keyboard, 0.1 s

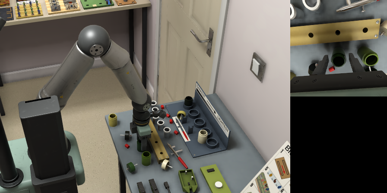R -5 1201 1158, 0 100 0, 30 0 -95, 54. Base. Camera 1241, 1 63 77, 100 -1 0

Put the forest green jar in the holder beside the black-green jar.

> x19
